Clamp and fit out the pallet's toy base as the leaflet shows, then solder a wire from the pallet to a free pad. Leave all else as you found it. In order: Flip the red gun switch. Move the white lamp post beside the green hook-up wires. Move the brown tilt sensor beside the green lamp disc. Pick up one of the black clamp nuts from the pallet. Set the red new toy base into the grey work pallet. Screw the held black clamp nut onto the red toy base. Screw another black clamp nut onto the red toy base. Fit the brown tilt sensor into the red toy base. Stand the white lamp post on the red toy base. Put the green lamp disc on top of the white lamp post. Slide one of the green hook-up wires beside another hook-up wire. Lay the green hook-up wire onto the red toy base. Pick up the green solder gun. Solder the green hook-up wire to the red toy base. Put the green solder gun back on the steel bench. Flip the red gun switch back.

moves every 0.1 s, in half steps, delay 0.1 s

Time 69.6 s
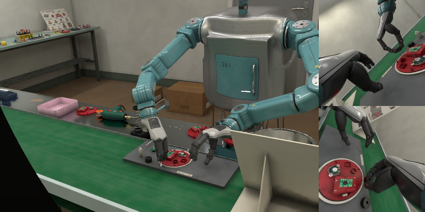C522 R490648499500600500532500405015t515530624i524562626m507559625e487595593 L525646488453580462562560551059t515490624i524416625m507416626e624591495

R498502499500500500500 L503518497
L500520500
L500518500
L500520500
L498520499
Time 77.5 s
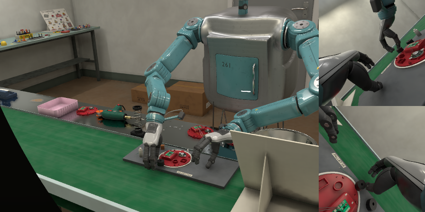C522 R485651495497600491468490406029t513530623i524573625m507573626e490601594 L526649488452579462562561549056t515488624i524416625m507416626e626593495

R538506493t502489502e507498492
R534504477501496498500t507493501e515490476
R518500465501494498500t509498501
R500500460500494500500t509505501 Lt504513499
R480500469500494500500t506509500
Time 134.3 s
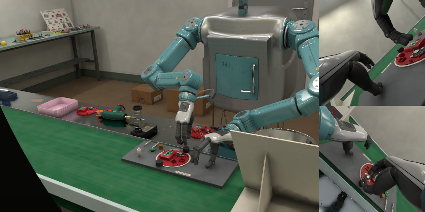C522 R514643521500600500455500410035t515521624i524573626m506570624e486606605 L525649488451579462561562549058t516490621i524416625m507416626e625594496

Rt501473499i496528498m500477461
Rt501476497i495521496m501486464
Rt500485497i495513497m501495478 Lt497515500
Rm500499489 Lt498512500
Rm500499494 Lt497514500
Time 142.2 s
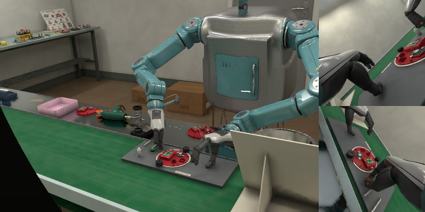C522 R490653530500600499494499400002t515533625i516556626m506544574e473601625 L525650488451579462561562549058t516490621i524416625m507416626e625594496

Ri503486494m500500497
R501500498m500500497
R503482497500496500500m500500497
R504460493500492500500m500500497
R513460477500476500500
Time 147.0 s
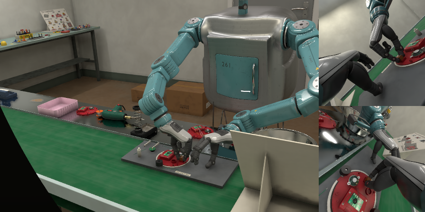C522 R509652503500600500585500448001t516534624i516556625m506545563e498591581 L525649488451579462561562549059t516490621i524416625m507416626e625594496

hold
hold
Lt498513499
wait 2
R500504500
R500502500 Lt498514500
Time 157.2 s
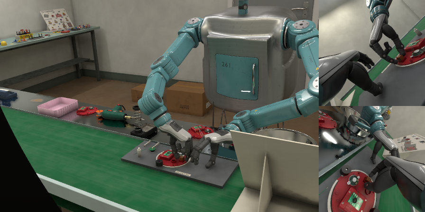C522 R509652503501600499586499449010t515529624i516565625m506543570e498591581 L525649488451579462561562549059t516490621i524416625m507416626e625594496

R498460499m500500502e479482506
R498464499m500500502
R501476498m500500502
hold
R498498499
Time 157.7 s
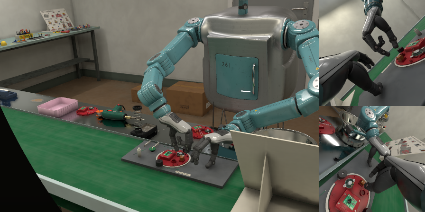C522 R509643503501600499586499449011t515529624i516565625m506544573e494588582 L525649488451579462561562549059t516490621i524416625m507416626e625594496

hold
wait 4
Rt500497501i500504501m500500503
Rt500487502i500516502m499503517
Rt500473501i502526502m498521540 Lt498513499
Rt500469499i506530499m497549546
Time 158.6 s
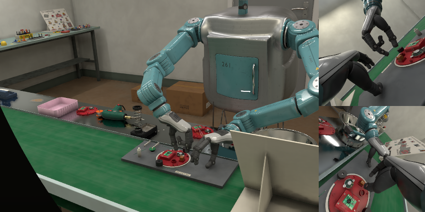C522 R509643503501600499586499449017t515525625i515570627m506543579e494588582 L525649488451579462561562549059t516490621i524416625m507416626e625594496

Rt500471497i507523498m500558533
Ri506516497m502539512 Lt498514500
Rm503521501
hold
Lt498514499
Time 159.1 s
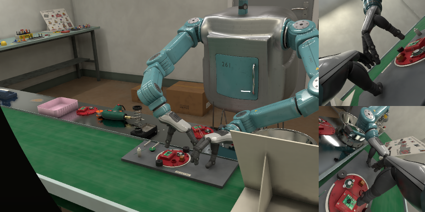C522 R509643503501600499586499449096t515489623i523605625m506601626e494588582 L525649488451579462561562549059t516490621i524416625m507416626e625594496

hold
Rm500501499
Rt500506501i501498500m500499499 Lt498512500
R476500509500514500500t500512502i501493501m500493500 Lt497515500
R447498520500532500500t500516501i500489500m500488500 Lt498512500
R420498531500546500500t500513500i500493499m500488500 Lt497514499
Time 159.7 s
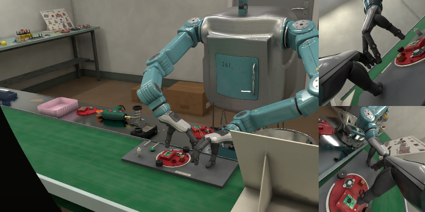C522 R508643503501600499584499445093t515494624i524599626m507604625e492588584 L525649487451579462561562550059t517490621i524416625m507416626e625594496

R406496534501556498500t500510500m500488500
R399496539501560498500t500510500i500495499m500488500e438500579
R399496539500560500500t500514500i500489500m500488500e445492577 Lt497515500
R407496536500556500500t500512500i500488500m500488500 Lt498512500
R420496531500550500500t500510500i500489500m500488500 Lt497515500
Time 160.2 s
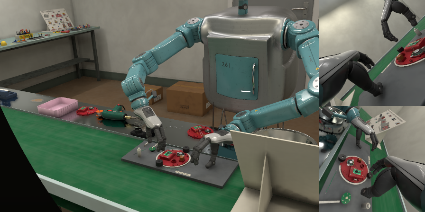C522 R483642513500600499547499412058t515513625i524587626m507584625e475590604 L525649488451579462561562549059t516490621i524416625m507416626e625594496

R436498524500538500500t500509500i500488500m500488500 Lt498512499
R453498517502528501500t500508500i500488500m500489500 Lt498514500
R474500509502516501500t500503500i500493500m500495500 Lt498514499
Rt500503500i500494500m500497500
R498502499t500503499i500498499m500498499
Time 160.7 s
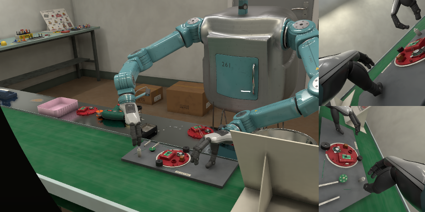C522 R468641519500600500517500401027t515526625i524569626m507567625e470588613 L525649488451579462561562549059t516490621i524416625m507416626e625594496

R500502500500500500500t500501500i500498500m500499500 Lt498512500
Rt500501500i500499500 Lt497515500
Lt498512500
R500500497 Lt497514500
hold
hold
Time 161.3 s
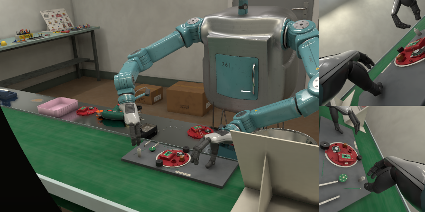C522 R468641519500600500516500401023t515528625i524566625m507566625e470589613 L525649488451579462561562549058t516490621i524416625m507416626e625594496

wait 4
Lt498513499
hold
hold
hold
Lt498514500
R501504498
R509518492
R516534485
R513540488
R505536494
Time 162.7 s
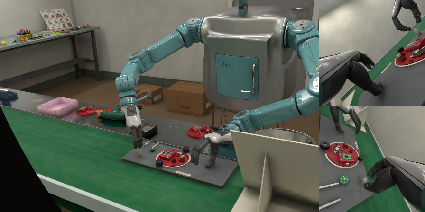C522 R470644518500600500516500401023t515528625i524566625m507566625e472590612 L525649488451579462561562549059t516490621i524416625m507416626e625594496

R501530498
R500524500
hold
R498504499
hold
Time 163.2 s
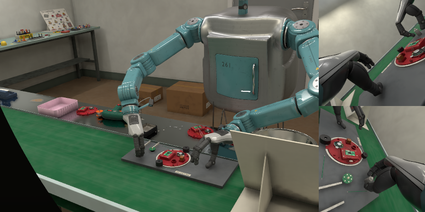C522 R470651517500600500516500401023t515528625i524566625m507566625e474593611 L525649488451579462561562549059t516490621i524416625m507416626e625594496

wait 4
Rt500505500i500495500m500495500
hold
Rt500505500i500495500m500495500
Rt500505500i500494500m500495500
Rt500505500i500495500m500495500
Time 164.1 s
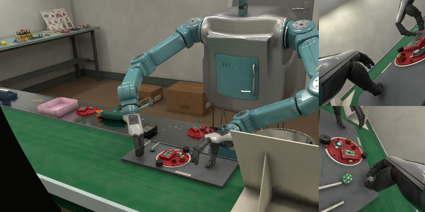C522 R470651517500600500516500401013t515533625i524561626m507561625e474593611 L525649488451579462561562549059t516490621i524416625m507416626e625594496

Rt500505500i500494500m500495500
Rt500500499i500499500m500494500
Rt500504499i500497499m500499499
Rt501509497i499496498m499498498
Rt501512497i499495498m499498498
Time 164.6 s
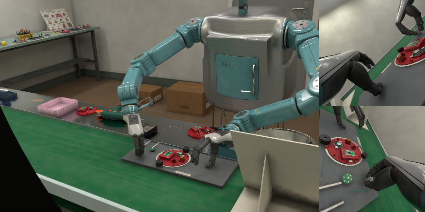C522 R470651517500600500516500401008t515534625i524557626m507556626e474593611 L525649488451579462561562549059t516490621i524416625m507416626e625594496

hold
Rm500496498
hold
Ri499494498
hold
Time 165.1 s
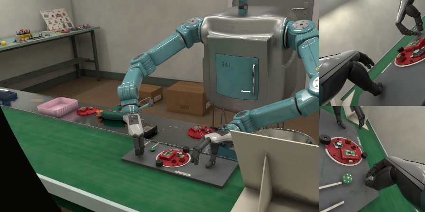C522 R470651517500600500516500401006t515536625i524557626m506557625e474593611 L525649488451579462561562549059t516490621i524416625m507416626e625594496

hold
hold
hold
R512484492 Lt497513499
R529468485
R556470472500496500500
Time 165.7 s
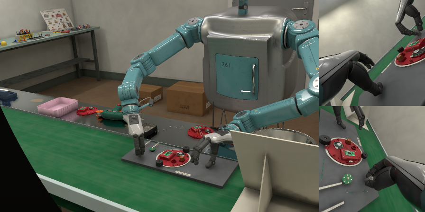C522 R471650517500600500516500401005t515536625i525557626m506557625e473593610 L525649488451579462561562549059t516490621i524416625m507416626e625594496

R580486464500492500500e513494467 Lt497514500
R591494457500492500500e521496458
R588494457500494500500
R580494461500494500500 Lt498514499
R567498469501494498500
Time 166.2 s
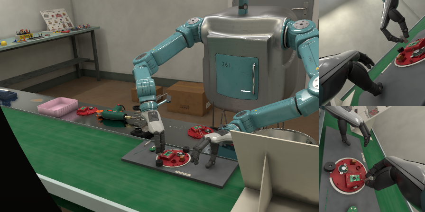C522 R491645507500600500521500402005t515536625i525557626m506557625e478591602 L525649488451579462561562549059t516490621i524416625m507416626e625594496

R544510480
R523520489500498500500 Lt498512500
Lt497514500
R501506498 Lt498512500
Lt497514499
